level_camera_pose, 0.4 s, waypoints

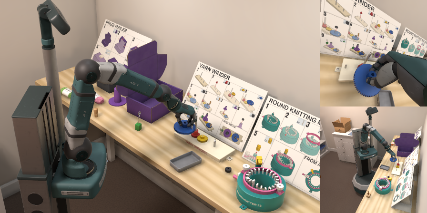R 115 1188 1800, -4 98 21, 99 0 17, 17, tips 15 31 124, 21 63 125, 4 63 125. Base. Camera 1313, 0 52 85, 100 0 0
R529797700496598521599500517017t500500500i500500500m500500500 B500500500

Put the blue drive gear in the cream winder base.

R564802691500598521600500503002t501518494i499490497m501493497
